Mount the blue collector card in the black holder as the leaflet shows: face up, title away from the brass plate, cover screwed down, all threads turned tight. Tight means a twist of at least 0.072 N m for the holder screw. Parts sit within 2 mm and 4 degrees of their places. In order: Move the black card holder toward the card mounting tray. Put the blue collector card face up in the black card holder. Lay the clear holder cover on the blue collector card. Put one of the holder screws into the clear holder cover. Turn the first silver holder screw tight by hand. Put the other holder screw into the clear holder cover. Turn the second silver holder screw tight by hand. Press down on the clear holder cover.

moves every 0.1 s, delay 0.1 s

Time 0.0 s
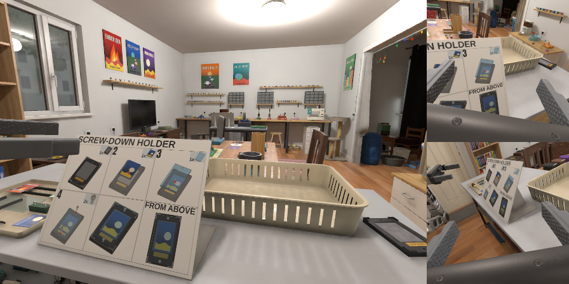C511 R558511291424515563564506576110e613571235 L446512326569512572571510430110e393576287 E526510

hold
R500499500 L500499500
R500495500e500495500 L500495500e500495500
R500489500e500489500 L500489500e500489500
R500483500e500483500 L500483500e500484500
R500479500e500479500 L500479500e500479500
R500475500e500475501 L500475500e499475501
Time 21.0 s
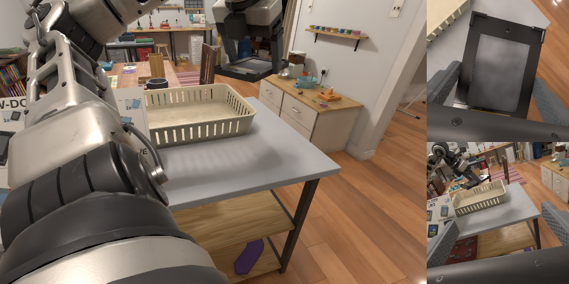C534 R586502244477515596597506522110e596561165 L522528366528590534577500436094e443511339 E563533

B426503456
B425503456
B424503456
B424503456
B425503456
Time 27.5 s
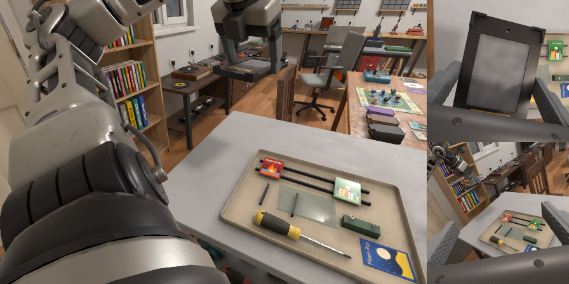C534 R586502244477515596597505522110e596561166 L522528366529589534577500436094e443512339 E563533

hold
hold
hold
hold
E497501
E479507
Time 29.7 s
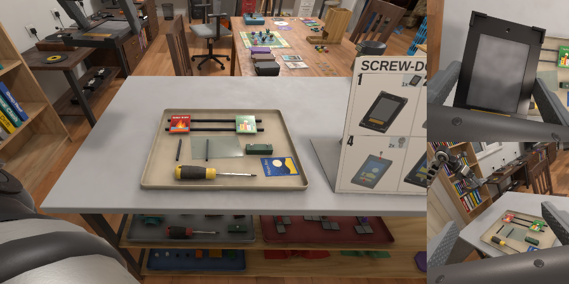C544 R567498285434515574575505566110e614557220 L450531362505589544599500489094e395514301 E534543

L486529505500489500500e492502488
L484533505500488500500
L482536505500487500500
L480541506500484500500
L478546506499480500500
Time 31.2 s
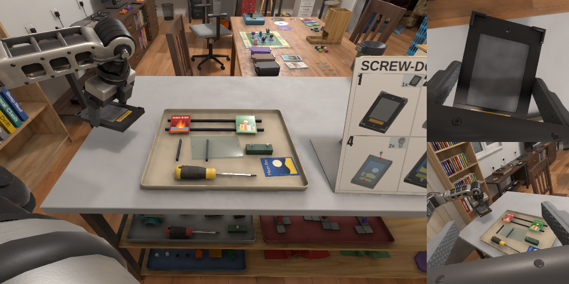C544 R567498285434515574575505566110e614557220 L429584366458590513530500595094e398534309 E534543

L497524498500466500500
L497524497501467500500
L498524497501471500500
L499523498500477500500
L500520499500485500500
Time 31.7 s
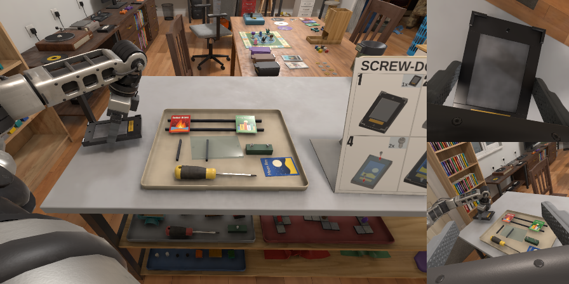C544 R567498285434515574575505566110e614557220 L428596365457590489476500597094e406547315 E534543

L500518500500493500500
L500514500
L500510500500500500500
L500506500
L500503500
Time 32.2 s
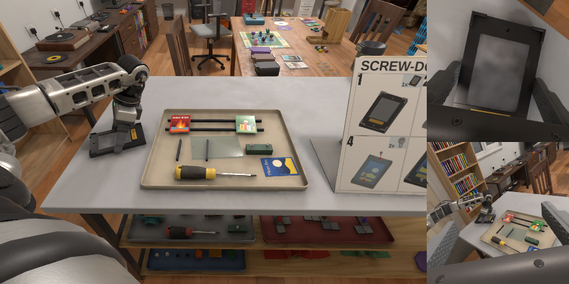C544 R567498285434515574575505566110e614557220 L428606365459590483462500592094e408551316 E534543

hold
L500500500
hold
hold
L500501500500500500516
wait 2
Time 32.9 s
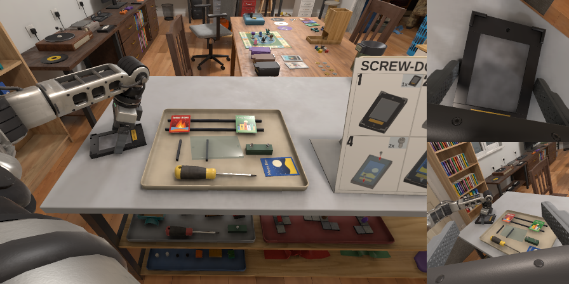C544 R567498285434515574575505566110e614557220 L428606365459590483462500592110e408552315 E534543

hold
L500499500
L500497500
L500493500
L500487500
L500482500
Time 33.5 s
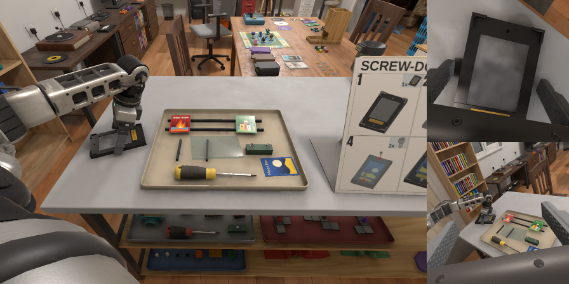C544 R567498285434515574575505566110e614557220 L428605365459590483462500592110e408551315 E534543

L500478500
L500479500e498490502
L500484500e498489502
L500490500e499491502
L500495500
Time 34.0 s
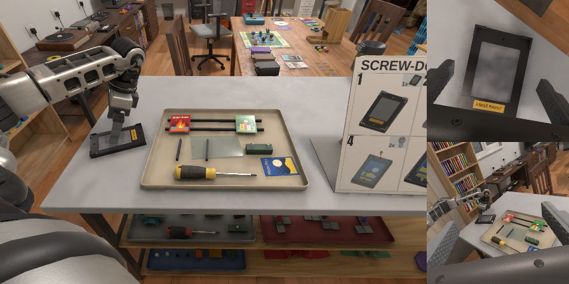C544 R567498285434515574575505566110e614557221 L428595365459590483462500592110e407546316 E534543

hold
hold
L504500499498503499500
L510500498497508496496
L518499496494516493500
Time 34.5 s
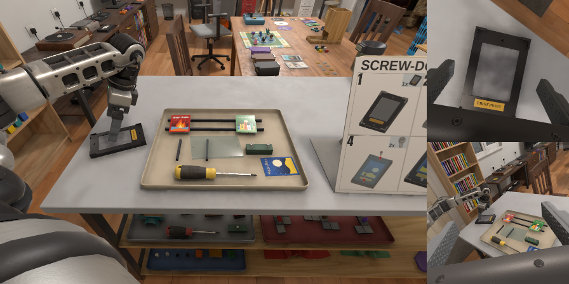C544 R567498285434515574575505566110e614557221 L428593365459590483464501593110e407545317 E534543

L526498495492523490494
L536497493491530487500e504497504
L542497492490534485495e506496506
L545496491491535485500e508497507
L548497490492536485496e511501508
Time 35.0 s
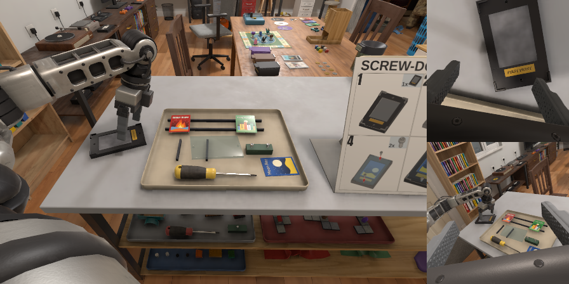C544 R567498285434515574575506566110e614557220 L442592362469594486504516599097e409545318 E534543

L548497491494537485500e512503508
L547497491495537485496
L548497491496537486500
L548497490498537486495
L548497491499537487500
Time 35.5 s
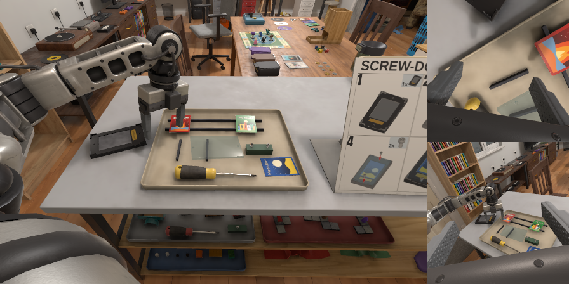C544 R567498285434515574575505566110e614557220 L470590357488599489575516564089e417547323 E534543

L547497491501538487496
L548497491502538487500
L547498490503537487500
L548498491505537488500
L548498491507538488500
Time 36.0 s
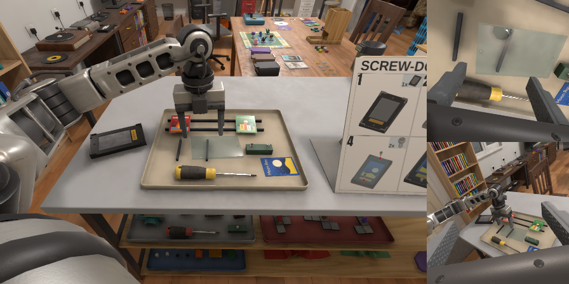C544 R567498285434515574575505566110e614557220 L496589351506600493600494500080e428552328 E534543

L548498491508538488500
L547498491509537489497
L547499490510537490497
L547499490512537490500
L547500491513536490500
